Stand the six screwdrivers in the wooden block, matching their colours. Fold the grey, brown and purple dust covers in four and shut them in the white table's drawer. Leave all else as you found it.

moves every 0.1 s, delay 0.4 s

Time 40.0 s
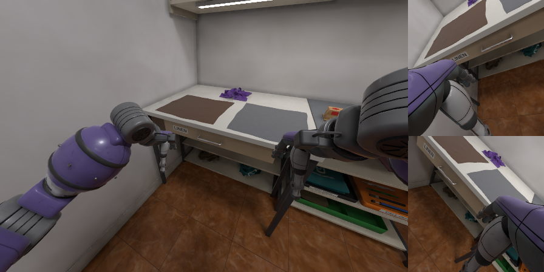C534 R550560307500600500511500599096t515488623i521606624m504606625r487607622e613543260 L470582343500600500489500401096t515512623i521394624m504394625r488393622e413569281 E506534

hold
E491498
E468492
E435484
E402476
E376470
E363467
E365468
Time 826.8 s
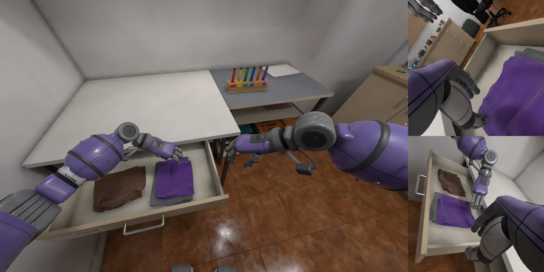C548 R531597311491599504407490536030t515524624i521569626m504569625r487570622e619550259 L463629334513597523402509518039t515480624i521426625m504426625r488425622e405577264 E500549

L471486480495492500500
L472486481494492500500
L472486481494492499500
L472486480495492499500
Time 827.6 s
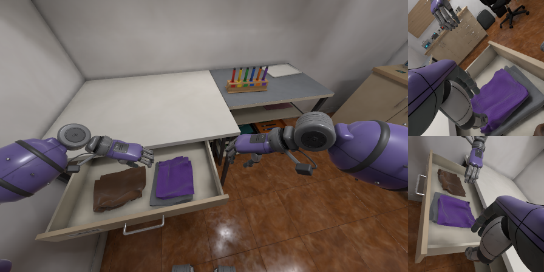C548 R531598311491599504407490536030t515524624i521569626m504569625r487570622e619550259 L438615316510599513401511493039t515480624i521426625m504426625r488425622e384559244 E500549

L477489484495493500500
L483492488496495500500
L487494491498497500500
L492496495499498500500
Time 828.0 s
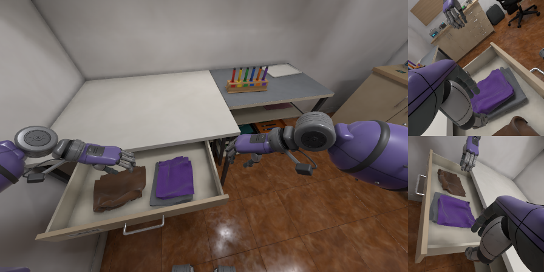C548 R531598311491599504407490536030t515524624i521569626m504569625r487570622e619550259 L426609308510599506403511479039t515480624i521426625m504426625r488425622e378543236 E500549

hold
hold
R492503494502497499500t500501500i500498499r500499500 L498498498500498499500t500501500m500499500
R484506487504494499500t500505500i500494499m500496500r500495500 L496496497500496499500t500506500i500494500m500494500r500494500
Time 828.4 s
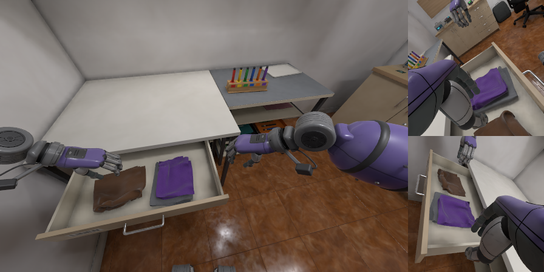C548 R531598311491599504407490536030t515524624i521569626m504569625r487570622e619550259 L420606304510599503404510474039t515480624i521426625m504426625r488425622e376530235 E500549

R477508480505492498500i500495500 L494494497501494499500t500510500i500490500m500490500r500490500
R473510476507490497500t500504500m500496500r500495500 L493493497501492499500t500509500
R472511475507489497500t500504500i500496500m500496500r500495500 L492493496501491499500
R471512475507489498500t500504500i500495500m500496500r500495500 L492492496501491498500
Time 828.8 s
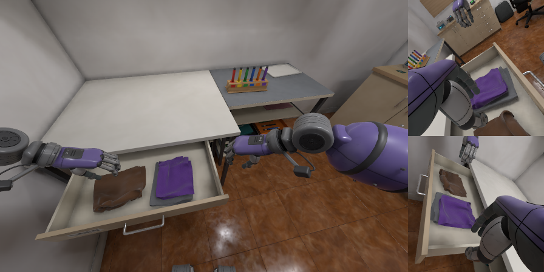C548 R528599308491599506406490532027t515526624i521567625m504568625r487568622e618552260 L419605303510599503405511470042t515482624i521425626m504424625r488424622e376525235 E500549

R471511475507489498500i500495500m500496500r500495500 L491492496501492498500
R471511475507489497500t500504500i500495500m500496500r500495500 L492493496501492498500
R470511474507489497500t500504500m500496500r500497500 L492492496501491499500e502490488
R471511475507489497500t500504500m500496500 L492492496501491499500e502491487
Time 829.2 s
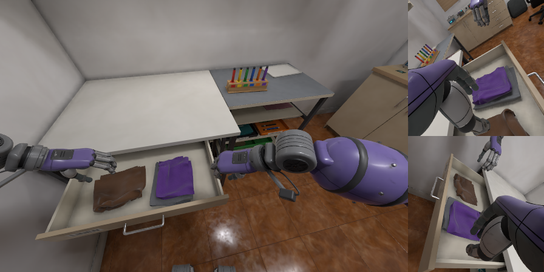C548 R516604298494599516402491515016t515531624i521561625m504563625r487561622e612559263 L416602302512599506410513459059t515490624i521416625m504416625r488416622e377514234 E500549

R472513476508490498500t500504499i500497499m500499500 L492492495501492498500e501495485
R473516477508491498500t501512496i500492498m500497499 L491493495501492498500e501496485
R473521479507493499500t500502500i500499500m500499500 L492493496501492499500e501497484
R474524481507494499500t500507498i500497499m500498499 L492493496501492499500e502497484
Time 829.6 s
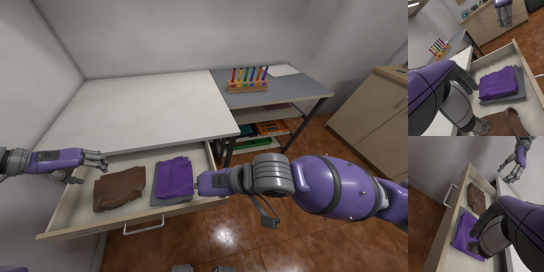C548 R503608287495597525400495498007t515536624i521557625m504558625r487557622e603570268 L412598300513599509417516447059t515490624i521416625m504416625r488416622e378508229 E500549

R475525481507495499500t499496502i500503501m500500501 L493492496501491498500e502499483
R476525482507495500500 L493493496501491498500e502500482
R480528486506496500500 L492492496501492499500e502500483
R484534490506497500500 L492493495500492499500e503499483
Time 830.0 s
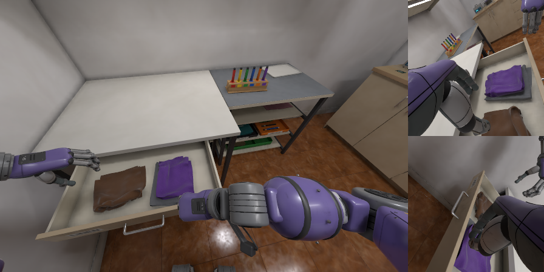C548 R491617279493593536401498486000t515541623i521553625m504556625r487557622e592581267 L409595298514598513424519438059t515490624i521416625m504416625r488416622e378507222 E500549

R489537495506499501500 L492492496501491499500e504498484
R493537499505500501500 L493493496501492498500e504498485
R497534502504500501500 L493493496501493498500e503499486
R499528504503500501500 L494495497501494499500e503500488
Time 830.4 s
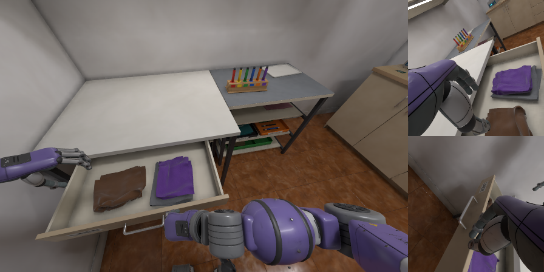C548 R482630273492589544402500481003t515538625i521556626m504556625r487557622e583590261 L405591297514598516433521429059t515490624i521416625m504416625r488416622e380507214 E500549

R500522504502500501500 L495496498501495499500e502501491
R500515503502500501500 L498497499500497499500e501502494
R500507502 L499498500500498500500
hold
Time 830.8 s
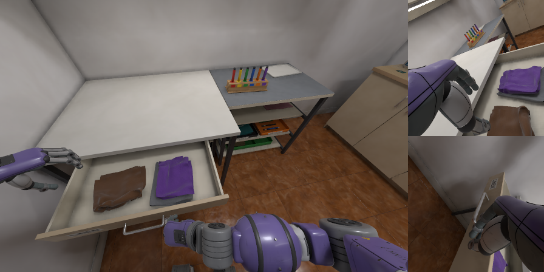C548 R480644274490586550402500481003t515538625i521556626m504556625r487557622e582593256 L402588295514597519442524422059t515490624i521416625m504416625r488416622e381506208 E500549

hold
R499500505
R497500511
R496501515501499500500
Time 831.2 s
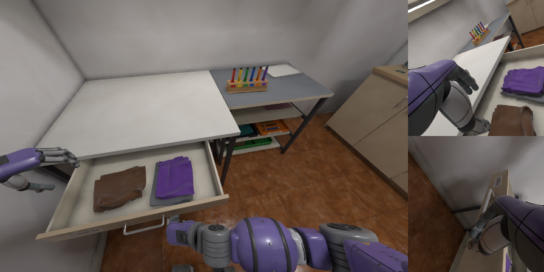C548 R480648275490585552402500481003t515538625i521556626m504556625r487557622e581594254 L402588295514597520445525420059t515490624i521416625m504416625r488416622e381507206 E500549

R497501518502499500500
R498501524503501500500 L500500500
R497501531504501500500
R497501532504501500500r499504503
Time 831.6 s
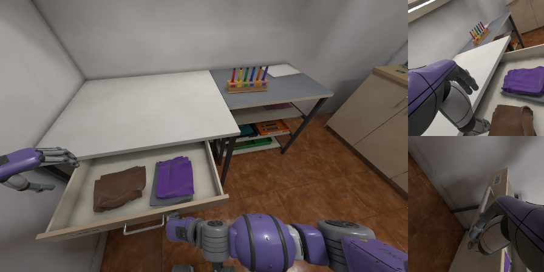C548 R478649277489585551402500480003t515538625i521556626m504556625r488555620e580594257 L402588295514597520445525420059t515490624i521416625m504416625r488416622e381507206 E500549

R497501530504501501500r498504503
R497501530504501501500r498505503
R497501531504501500500r498506503
R497501530504502500500r497507503
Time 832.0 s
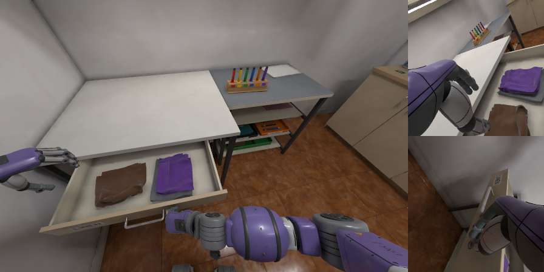C548 R477649285488583555402500479003t515538625i521556626m504556625r489554620e578593260 L402588295514597520445525420059t515490624i521416625m504416625r488416622e381507207 E500549

R497500530504502500500r497507504
R497500530503501500500r497507504
R497500530503501501500r497508504
R497500530504501501500
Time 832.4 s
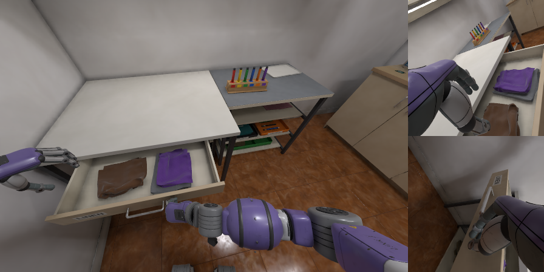C548 R475649293487580559402500479003t515538625i521556626m504556625r488554620e576592263 L402588295514597520445525420059t515490624i521416625m504416625r488416622e381507207 E500549

R497500531504501500500
R496500531503501500500r497509504
R496500531503501501500
R497500529504501501500r497510504
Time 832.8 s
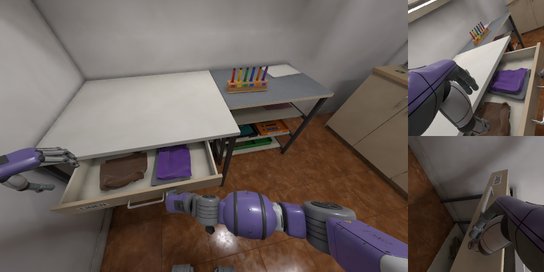C548 R473650302487577562402500479003t515538625i521556626m504556625r488555621e574592266 L402588295514597520445525420059t515490624i521416625m504416625r488416622e381507207 E500549

R497500529504501500500
R497499530503501500500
R496499530503501501500r497511504
R496499530503501501500
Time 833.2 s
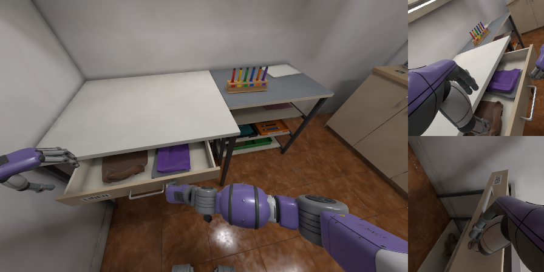C548 R472650310486574566402500479003t515538625i521556626m504556625r487555621e571591269 L402588295514597520445525420059t515490624i521416625m504416625r488416622e381507207 E500549

R496499529503501500500
R496499530r497511504
R496499530501501500500
R496499529501501500500r498512505
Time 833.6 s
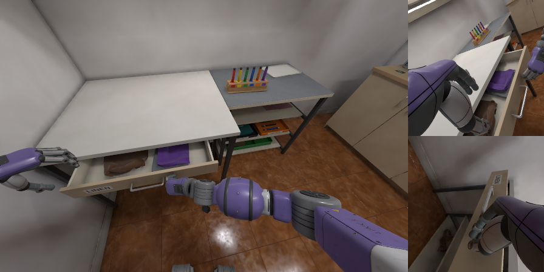C548 R470650319485571569402500479003t515538625i521556626m504556625r487556621e567590272 L402588295514597520445525420059t515490624i521416625m504416625r488416622e381507207 E500549

R496499529
R496498529
R496499529
R496499529501501500500
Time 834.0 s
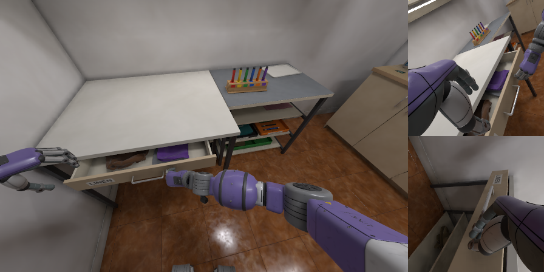C548 R468650328485570570402500479003t515538625i521556626m504556625r487556621e563587277 L402588295514597520445525420059t515490624i521416625m504416625r488416622e381507207 E500549

R496499529r497513505
R496500528
R496500528
R496500525500500500500r496513505
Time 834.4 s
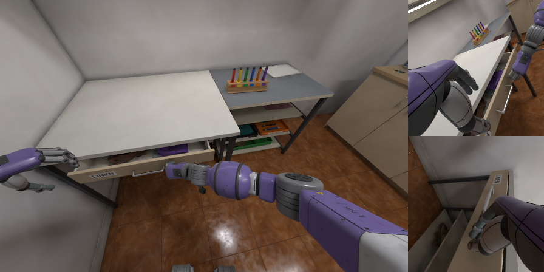C548 R467650336485569571402500480003t515538625i521556626m504556625r488556621e558584282 L402588295514597520445525420059t515490624i521416625m504416625r488416622e381507207 E500549

R497500523r496514505
R498499519
R499499516
R499499512r497515505
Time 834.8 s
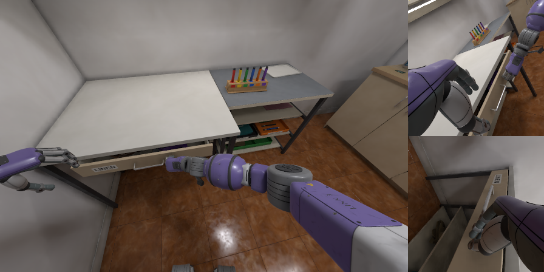C548 R465650345485568571402500479003t515538625i521556626m504556625r488556621e552580286 L402588295514597520445525420059t515490624i521416625m504416625r488416622e381507207 E500549

hold
Rr497515504
hold
hold
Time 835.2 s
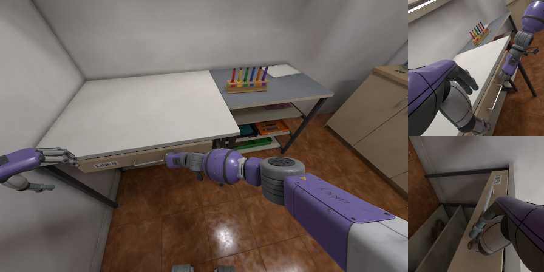C548 R464650349485568571402500479003t515538625i521556626m504556625r487556622e549578288 L402588295514597520445525420059t515490624i521416625m504416625r488416622e381507207 E500549

R499499508
R499499509
R499499510
R499499510
R499499510r497515505
R499499510
R498499510
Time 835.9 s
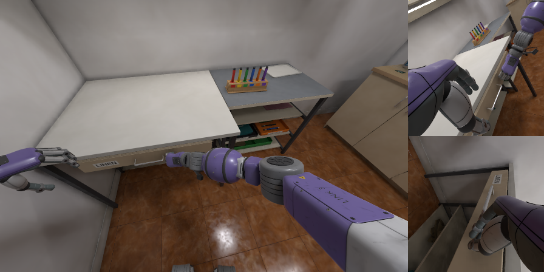C548 R464651349485568571402500479003t515538625i521556626m504556625r488557621e548577289 L402588295514597520445525420059t515490624i521416625m504416625r488416622e381507207 E500549

R498499510r496515505
R499499510
R499499510
R499499509
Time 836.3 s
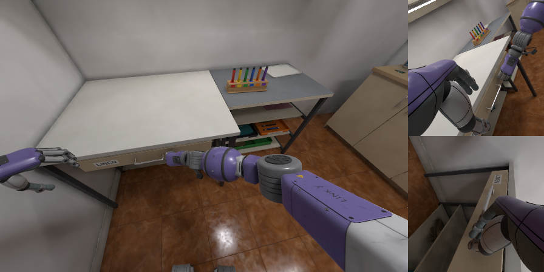C548 R464651351485568572402500479003t515538625i521556626m504556625r488557621e547576289 L402588295514597520445525420059t515490624i521416625m504416625r488416622e381507207 E500549

R499499509
R499499510
R498499510r497515506
R499499509
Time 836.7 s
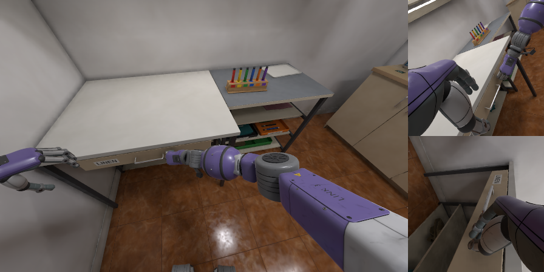C548 R464651352485568572402500479003t515538625i521556626m504556625r487557621e546576290 L402588295514597520445525420059t515490624i521416625m504416625r488416622e381507207 E500549

R499499509
R499499509r496516505
R499500509
R499500509
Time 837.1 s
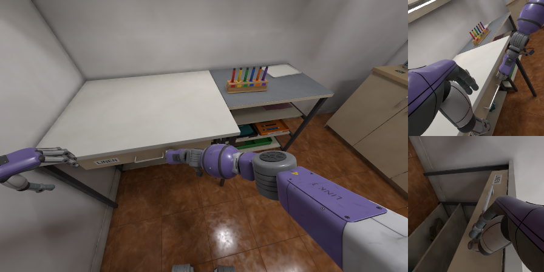C548 R463650353485568572402500479003t515538625i521556626m504556625r488556622e544575290 L402588295514597520445525420059t515490624i521416625m504416625r488416622e381507207 E500549

R499499509
R499499509r497516504
R499499509
R499499510r497517504
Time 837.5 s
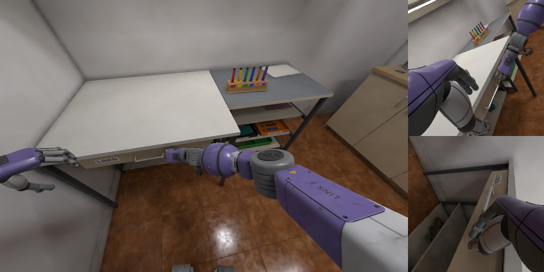C548 R463650354485568572402500479003t515538625i521556626m504556625r487556622e543574291 L402588295514597520445525420059t515490624i521416625m504416625r488416622e381507207 E500549

R499499510
R500499511
R500499512r496519506
R500501501500500500500r495520507
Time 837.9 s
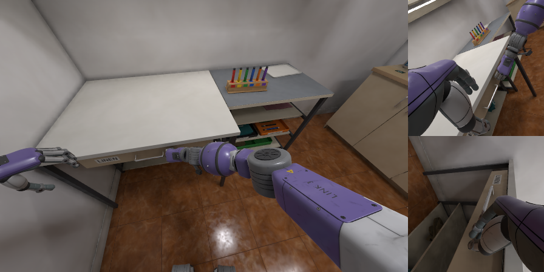C548 R463650355484568571402500479003t515538625i521556626m504556625r488555621e541573291 L402588295514597520445525420059t515490624i521416625m504416625r488416622e381507207 E500549

hold
Rr495519506
hold
hold
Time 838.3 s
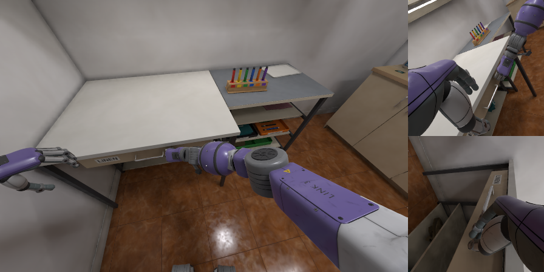C548 R462651356484568572402500479003t515538625i521556626m504556625r488555620e541574291 L402588295514597520445525420059t515490624i521416625m504416625r488416622e381507207 E500549

Rr497517505
R499500503 Lt500501500i500499500m500498500r500498500
R501500495498500499500r497516505 Lt500507500i500493500m500493500r500493500
R504500485498501499500 Lt500510500i500490500m500490500r500490500
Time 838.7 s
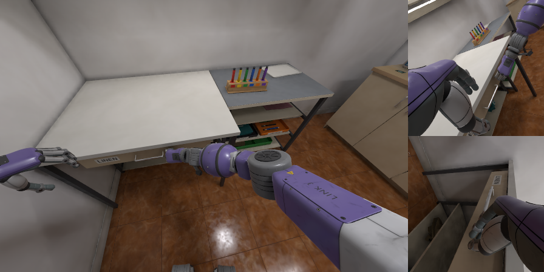C548 R463651355484568572402499479003t515538625i521556626m504556625r487558622e542574290 L402588295514597520445525420059t515490624i521416625m504416625r488416622e381507207 E500549

R508499474498501499500r499504500
R512497467498501499500t500498500i500502500m500501500r502492498
R515493467497502501500t500493500i500507500m500507500r503492496
R518490469495504503500t500488500i500513500m500513500r503502497
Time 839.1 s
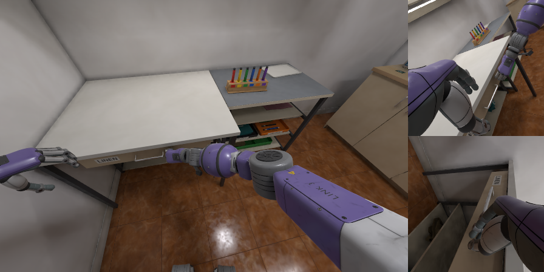C548 R463651353484568571402500479003t515538625i521556626m504556625r484571627e546576289 L402588295514597520445525420067t515494624i521412626m504412626r487411622e381507206 E500549

R521487471493506504500t500484500i500516500m500516500r502509498
R523485473493507504500t500482500i500518500m500517500r501513498
R523484474493508505500t500481500i500518500m500518500r500515499
R523484476492508505500t500481500i500518500m500518500r500517499
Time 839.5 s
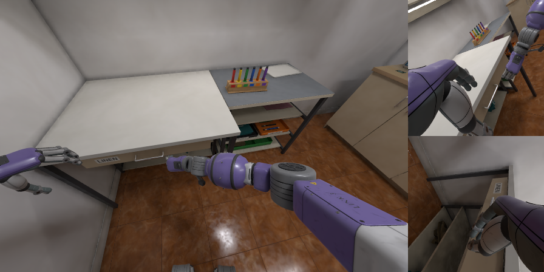C548 R469649339486571569402498482011t515534625i521560626m504560625r486566624e562582282 L402588295514597520445525420079t515500624i521406626m504406625r487405622e381507206 E500549

R526483482491508506500t500484500i500515500m500515500r500516500
R530482489491509507500
R533481495490510507500
R534482498490510507500
